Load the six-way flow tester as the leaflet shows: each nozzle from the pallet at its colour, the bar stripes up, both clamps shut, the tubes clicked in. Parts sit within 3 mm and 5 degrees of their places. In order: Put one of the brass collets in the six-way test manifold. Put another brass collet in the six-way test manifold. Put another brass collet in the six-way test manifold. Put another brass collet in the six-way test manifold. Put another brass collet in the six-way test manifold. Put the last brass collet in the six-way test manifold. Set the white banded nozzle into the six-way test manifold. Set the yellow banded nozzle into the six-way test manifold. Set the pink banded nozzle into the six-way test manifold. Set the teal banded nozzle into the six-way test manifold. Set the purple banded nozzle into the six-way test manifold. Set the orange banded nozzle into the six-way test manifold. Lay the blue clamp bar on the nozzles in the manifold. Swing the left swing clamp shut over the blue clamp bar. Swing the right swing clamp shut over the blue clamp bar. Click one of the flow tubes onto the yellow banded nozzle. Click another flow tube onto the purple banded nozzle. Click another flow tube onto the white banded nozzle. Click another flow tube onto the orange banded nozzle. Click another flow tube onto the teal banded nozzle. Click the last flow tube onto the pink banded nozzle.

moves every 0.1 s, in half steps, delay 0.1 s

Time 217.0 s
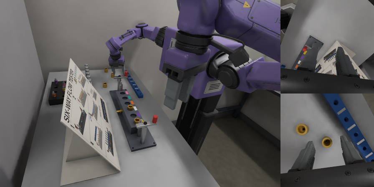C532 R474619502513596524599488497058e511556560 L527554329500600500427500431041e606525316

R500506496470458510500
R500506496470458510500
R500506496471460508500
R500506496473462509500
R501512496478470506500
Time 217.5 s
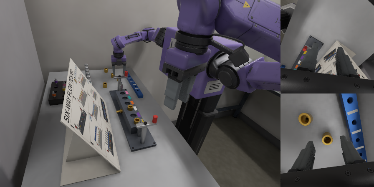C532 R474620502504600508597494523058e521561564 L527554329500600500427500431041e606525316

R504520500485478505500
R504518500
hold
hold
R500502500
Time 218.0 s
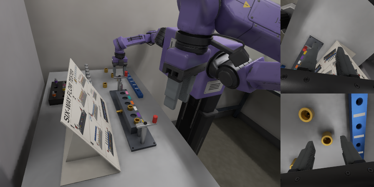C532 R475623501501600501594499535058e529566565 L527554329500600500427500431041e606525316

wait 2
R499516502
R499532502497500501500
R499540502
R500536500
R500524500
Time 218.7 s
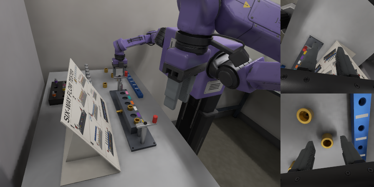C532 R475627501500600500594500534058e530566565 L527554329500600500427500431041e606525316

hold
hold
R500502500500500500460
R500500500500500500460
R500500500500500500460
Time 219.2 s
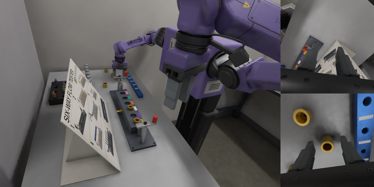C532 R475630501500600499594500535050e530567564 L527554329500600500427500431041e606525316

R500500500500500500473
R500496500
R500478500
R500456496
R500432472
R499414444
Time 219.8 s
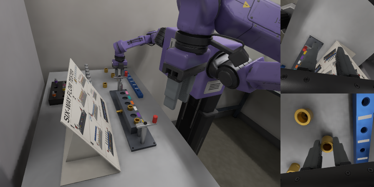C532 R475628501500600499594500535027e530567565 L527554329500600500427500431041e606525316

R498406413
R496404395
R496406385
R499406382
R510406381
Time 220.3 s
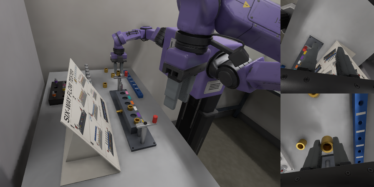C532 R474611487500600500594500535027e513557561 L527554329500600500427500431041e606525316

R521408381
R532418380
R541436374
R549468371
R550502367e417430373
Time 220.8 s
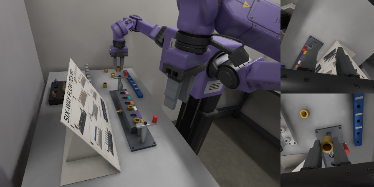C532 R477595465500600500594500535027e492540547 L527554329500600500427500431041e606525316

R552532368e422450364
R552552368498500499500e427468357
R551562370e437482350
R551566370e447492346
R551566372e458504344
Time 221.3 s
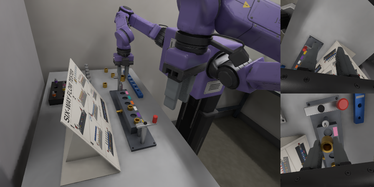C532 R486599440500600501594500535027e477529522 L527554329500600500427500431041e606525316

R548564377e470510353
R538562403e480520381
R526556433e488524416
R515540463
hold
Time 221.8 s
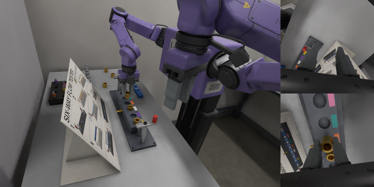C532 R495611419500600501594500535027e471531496 L527554328500600500427500431041e606525316

hold
hold
R500502500
hold
R500502500
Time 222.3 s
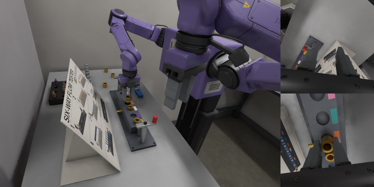C532 R495614417500600500594500535027e470532493 L527554329500600500427500431041e606525316

R500508500
R498516499
R498520499
R498524499
R500524500
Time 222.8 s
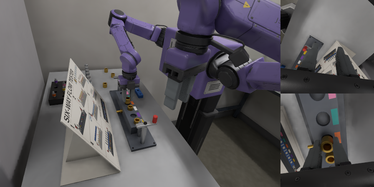C532 R495616417500600500594500535027e470533493 L527554329500600500427500431041e606525316

R502526501
R500520500
hold
R500504500
hold
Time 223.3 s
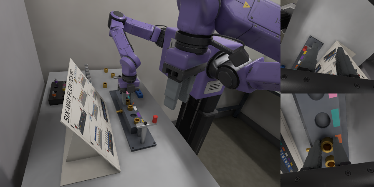C532 R495620417500600500594500535027e470535492 L528554329500600500427500431041e606525316

hold
hold
R500500500
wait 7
R500500500500500500513
hold
hold
hold
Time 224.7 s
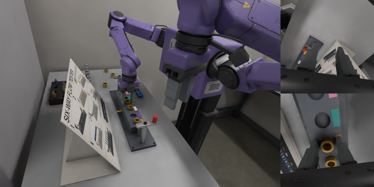C532 R495620417500600500594500535040e470535492 L527554329500600500427500431041e606525316

R500494500
R500476500
R497454507
R487430533500506500500
R472418564500512500518e516460590
R460416596500518500500e523468627
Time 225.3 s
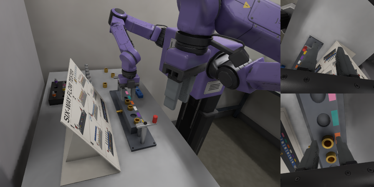C532 R494613419500600499594500534040e471532494 L527554328500600500427500431041e606525316

R451420618500520500500e533482651
R447426629500522500500e546492660
R443430634503522499500e557506660
R444434637503524499500e568520654
R443444639503524499500e576538646
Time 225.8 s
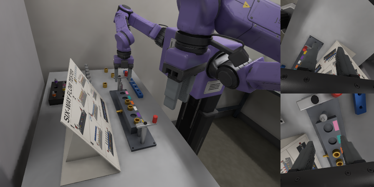C532 R485598441500600499598501521058e477528521 L527554329500600500427500431041e606525316

R442470643503524499500e581560639
R441500644503526499500e584584626
R438526646503526499500
R439544644502526501500
R439552644504524501500
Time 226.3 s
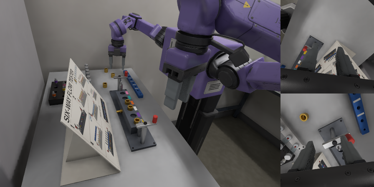C532 R472596470500600498600500503058e496543551 L527554329500600500427500431041e606525316

R442556643504524501500
R441556644504524500500
R441558644503526499500
R441558644503526499500
R441558644502526501500
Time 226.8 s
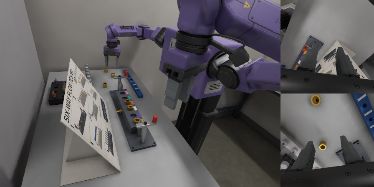C532 R462605494500600499599500489058e511557560 L528554329499600500427500431041e606525316

R440558646504524501500
R440558646504524501500
R441558644503524499500
R446558638503524499500e526532500
R457556610502520501500e516524498
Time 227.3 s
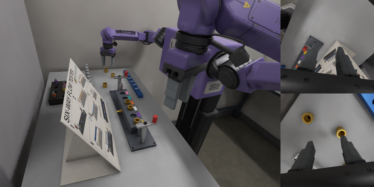C532 R450616522500600499596499472058e523567563 L528554329499600500427500431041e606525316

R469552578502514501500e510520497
R482538545
hold
R496510509
R500504504
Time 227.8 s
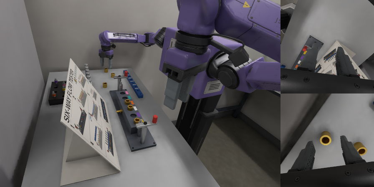C532 R446623532500600500594500467058e524569563 L527554329500600500427500431041e606525316

hold
hold
R497516501
R495532502502502501500
R495540502
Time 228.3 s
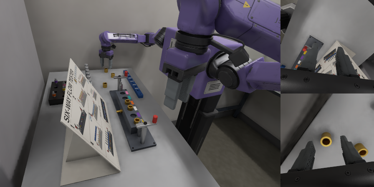C532 R446624533500600500594500466058e525570563 L528554329500600500427500431041e606525316

R497536501
hold
R500512500
hold
R500502500500500500460
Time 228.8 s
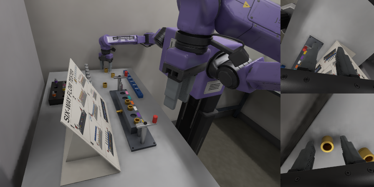C532 R446630533500600501594500466058e524570563 L528554329500600500427500431041e606525316

R500500500500500500460
R500500500500500500460
R500500500500500500474
R500496500
R500476500
R503454493500498500500
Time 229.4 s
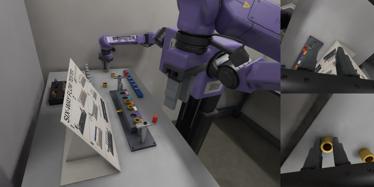C532 R446630533500600501594500466027e524570563 L527554329500600500427500431041e606525316

R517436462500492500500
R534430425500486500500
R547430392500480500500e488482502
R557436372500476500500e475480497
R561440363499472497500
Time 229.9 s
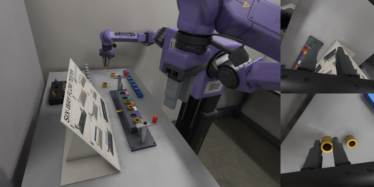C532 R450618522499600501596501472027e524568563 L527554329500600500427500431041e606525316

R561442361499472497500
R562442359499472497500
R564442360498472499500
R565442358500472500500
R565442358500472500500
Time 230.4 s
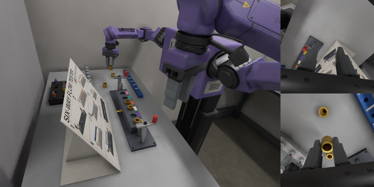C532 R461607497499600501599501490027e515561562 L527554329500600500427500431041e606525316

R565444358500472500500
R564444360498472499500
R564446360499474497500
R565450358499474497500
R565474358498472499500
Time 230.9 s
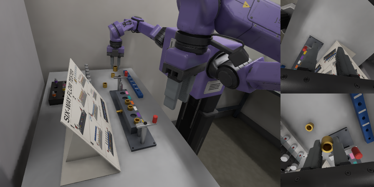C532 R472597470499600501600501507027e497544552 L527554329500600500427500431041e606525316

R565502358498472499500e416416370
R563538362498472499500e419442361
R559564366498474499500e422468353
R557580372496476499500e431490348
R554588379496476499500e441510350
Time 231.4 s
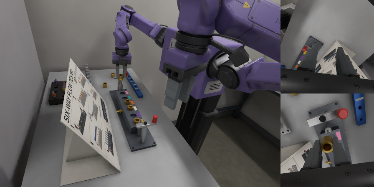C532 R483600444499600502597500524027e481528528 L528554329500600500427500431041e606525316

R544584404496482499500
R533572432496486499500
R520550461
hold
hold
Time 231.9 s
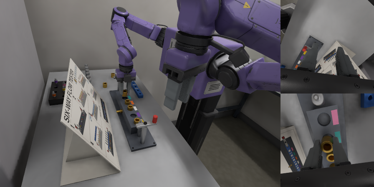C532 R490614429500600501594499534027e472531507 L527554328500600500427500431041e606525316

hold
hold
hold
R502508501
R501518503
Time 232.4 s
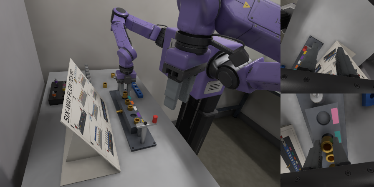C532 R491615429500600500594500534027e472531505 L527554329500600500427500431041e606525316

R501528503
R501532503
R502526501
hold
hold
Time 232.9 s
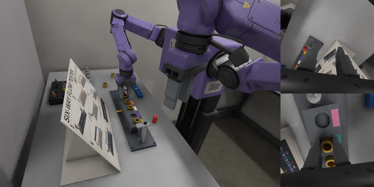C532 R491619429500600500594500534027e471533504 L527554329500600500427500431041e606525316

hold
hold
hold
R500502500500500500514
hold
hold
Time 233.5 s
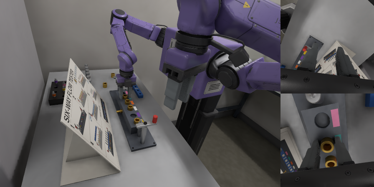C532 R491620429500600500594500534041e471533504 L527554329500600500427500431041e606525316

hold
R500488500
R500468500e505486510
R495442513e512476530
R489416534e521468560
R480402563500500500517e533470590
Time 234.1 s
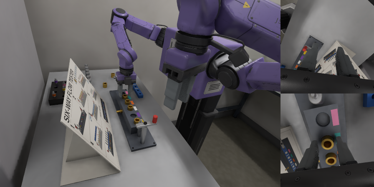C532 R490615429500600500594500534041e471532505 L527554329500600500427500431041e606525316

R472400588e546476619
R465404605e556492636
R461410616e565508640
R458424623e573530641
R457446631e580554635
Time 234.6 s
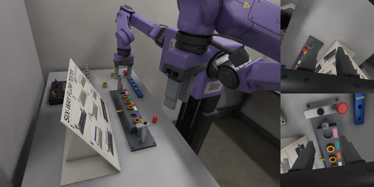C532 R484595449500600499594501534058e483529532 L527554329500600500427500431041e606525316

R455480637
R454512639
R455540637
R455560635
R457570631
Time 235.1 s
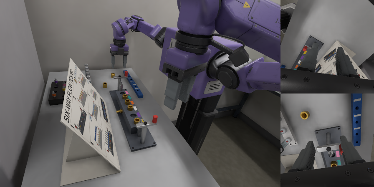C532 R476595471500600499594500534058e496543551 L527554329499600500427500431041e606525316

R458576629
R458578629
R457580631
R457578631504500501500
R458578629
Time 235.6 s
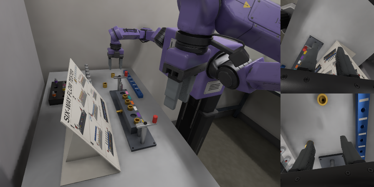C532 R468609495500600499594500534058e516562562 L528554329499600500427500431041e606525316

R464574613
R473570586
R485556554
R491536529
hold
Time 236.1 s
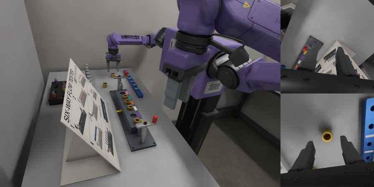C532 R462622513500600500594500534058e529572563 L527554329500600500427500431041e606525316

hold
hold
hold
R502512501
R502522501
R502530501498498499500
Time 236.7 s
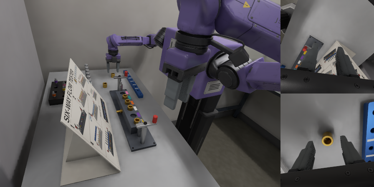C532 R462624514499600500594500535058e530572563 L527554329500600500427500431041e606525316

R500532500
R500528500
R500524500500500500500
hold
hold
